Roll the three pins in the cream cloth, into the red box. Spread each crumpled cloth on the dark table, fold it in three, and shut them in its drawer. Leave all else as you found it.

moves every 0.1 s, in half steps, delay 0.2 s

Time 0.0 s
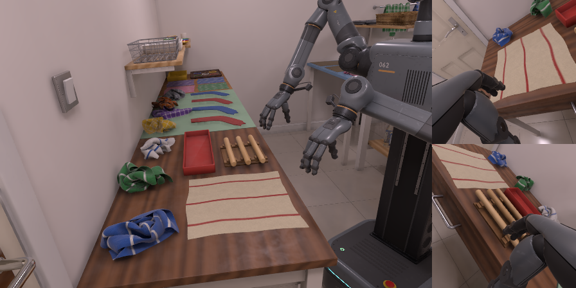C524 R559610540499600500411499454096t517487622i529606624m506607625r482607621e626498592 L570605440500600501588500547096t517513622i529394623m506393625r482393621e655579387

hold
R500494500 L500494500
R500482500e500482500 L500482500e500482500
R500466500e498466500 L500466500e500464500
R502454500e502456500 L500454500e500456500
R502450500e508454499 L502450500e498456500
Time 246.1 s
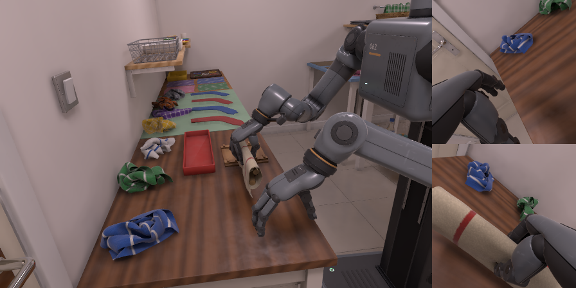C524 R515609461500600500400500493009t515527623i524554626m506551626r486559620e592592530 L530603375501600501600499507096t517513622i529394623m506393625r482393621e635582347

R476496549
R476498549
R474498549
R474498551e501488528
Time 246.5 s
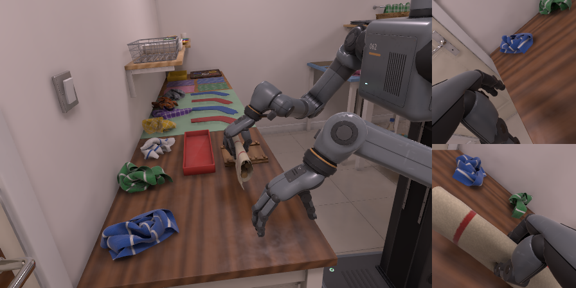C524 R510609471500600500400500493009t515527623i524554626m506551626r486559620e594591536 L530603375501600501600499507096t517513622i529394623m506393625r482393621e635582347

R474498551e501486528
R474500553e501488526
R474500553
R474500553
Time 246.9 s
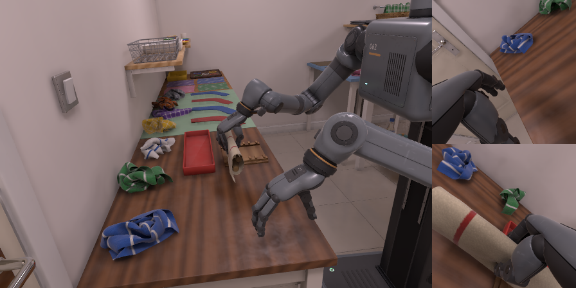C524 R504609482500600500400500493009t515527623i524554626m506551626r486559620e594588541 L530603375501600501600499507096t517513622i529394623m506393625r482393621e635582347

R472498553
R472500553
R472500553
R472500551
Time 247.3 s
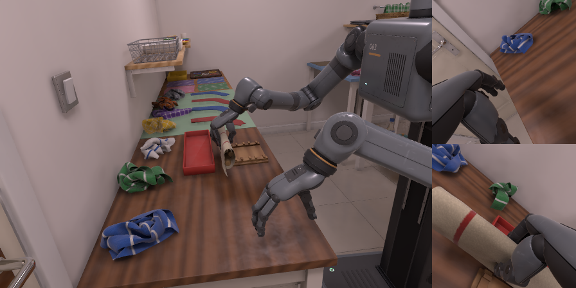C524 R499609492500600500400500493009t515527623i524554626m506551626r486559620e594586546 L530603375501600501600499507096t517513622i529394623m506393625r482393621e635582347

R472500549
R474502547
R474502545
R474502543
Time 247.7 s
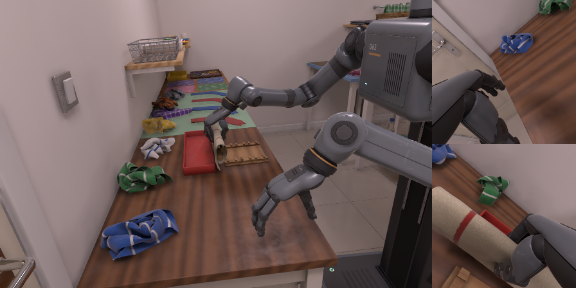C524 R492609505500600500400500493009t515527623i524554626m506551626r486559620e594584549 L530603375501600501600499507096t517513622i529394623m506393625r482393621e635582347

R472500541
R474502537
R475502533
R475502531502500500500
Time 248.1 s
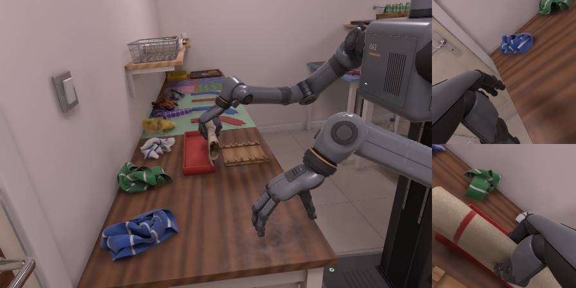C524 R486610514500600500400500493009t515527623i524554626m506551626r486559620e592581551 L530603375501600501600499507096t517513622i529394623m506393625r482393621e635582347

R477504527
R477506523
R479514521
R479518517
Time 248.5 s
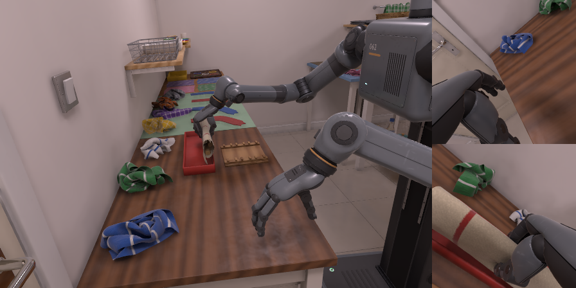C524 R481611521500600500400500493009t515527623i524554626m506551626r486559620e589579551 L530603375501600501600499507096t517513622i529394623m506393625r482393621e635582347

R479522515
R481520513
R490512508
hold
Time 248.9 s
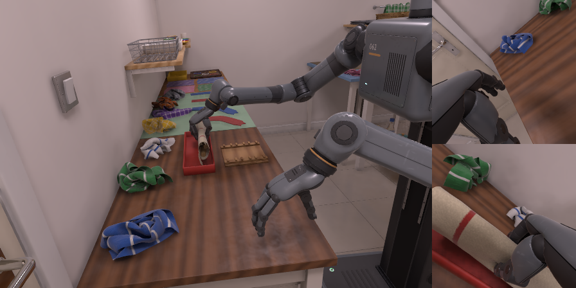C524 R476615525500600500400500493009t515527623i524554626m506551626r486559620e587578550 L530603376501600501600499507096t517513622i529394623m506393625r482393621e635582347

hold
hold
hold
hold
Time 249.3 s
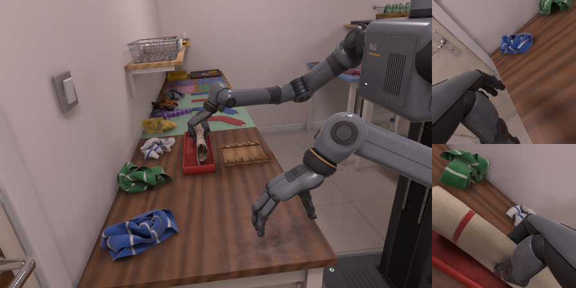C524 R474617526500600500400500493009t515527623i524554626m506551626r486559620e586578549 L530603375501600501600499507096t517513622i529394623m506393625r482393621e635582347

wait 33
R500500500
R498504498
R498506498
R498506498
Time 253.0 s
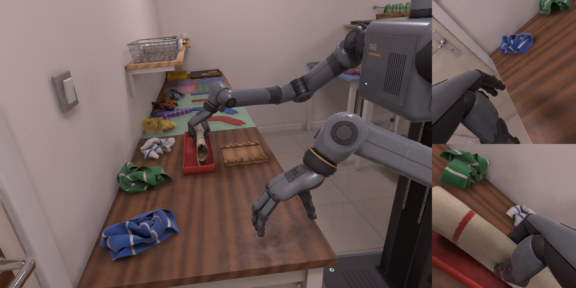C524 R474617526500600500400500493009t515527623i524554626m506551626r486559620e586578549 L530603375501600501600499507096t517513622i529394623m506393625r482393621e635582347

R498506498
R496506498
R496506500
R496506500
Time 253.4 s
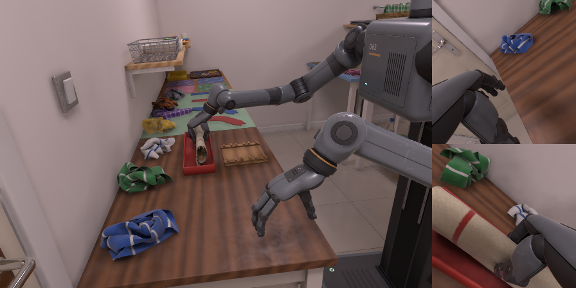C524 R474619525500600500400500493009t515527623i524554626m506551626r486559620e586578548 L530603375501600501600499507096t517513622i529394623m506393625r482393621e635582347

R498508498
R498508498
R496508500
R494506500
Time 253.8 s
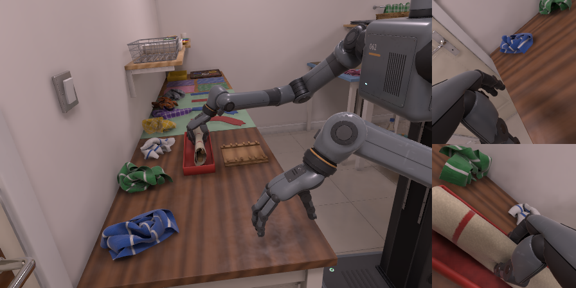C524 R473620525500600500400500493009t515527623i524554626m506551626r486559620e585579547 L530603375501600501600499507096t517513622i529394623m506393625r482393621e635582347

R496506498
R502498500
hold
hold
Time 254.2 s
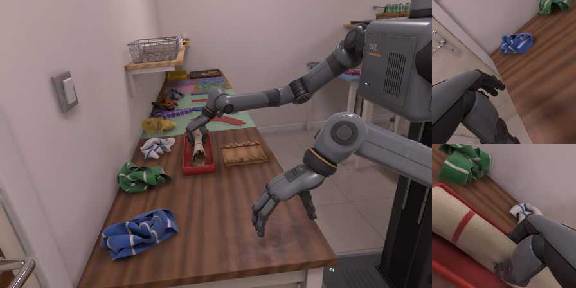C524 R472622525500600500400500493009t514527623i524554626m506550626r486559620e584579546 L530603375501600501600499507096t517513622i529394623m506393625r482393621e635582347

hold
hold
hold
hold
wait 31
